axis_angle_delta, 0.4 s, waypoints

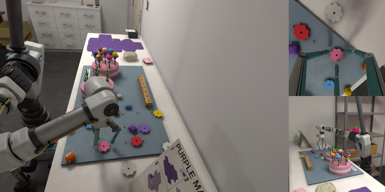R 463 -418 42, 0 0 -100, -99 -16 0, 61, tips 0 -37 200, 32 18 199, -32 18 199. Base. Camera 505 -844 652, 20 76 -62, 98 -17 11

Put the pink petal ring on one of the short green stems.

position: 0.0 0.1 -2.4; rotation: -0.29 -0.04 0.96 0.3; gripper: 6.1; thumb: 0.0 0.0 0.0; index: 0.0 0.0 0.0; middle: 0.0 0.0 0.0
base: 0.0 0.0 0.0
